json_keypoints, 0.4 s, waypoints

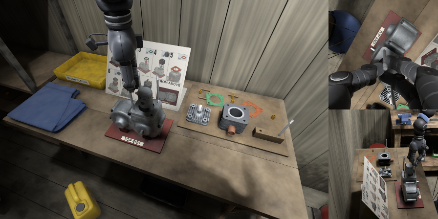R 502 203 285, 0 0 -100, 93 38 0, 0, tips 0 -9 175, 15 12 178, -15 5 176. Base. Camera 133 16 607, 66 14 -74, 21 -98 0
{"arm": {"points": [501.8, 202.8, 404.5, 492.7, 199.5, 284.5, 511.2, 207.1, 284.5], "thumb": [0.0, -8.7, 175.1], "index": [15.2, 11.6, 178.4], "middle": [-15.2, 4.6, 175.5]}, "base": [0.0, 0.0, 0.000]}

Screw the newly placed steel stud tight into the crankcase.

{"arm": {"points": [496.5, 203.8, 404.6, 487.4, 207.5, 284.6, 506.4, 201.2, 284.7], "thumb": [0.0, 0.8, 171.4], "index": [15.2, -0.4, 173.9], "middle": [-15.2, 0.1, 174.4]}, "base": [0.0, 0.2, 0.000]}
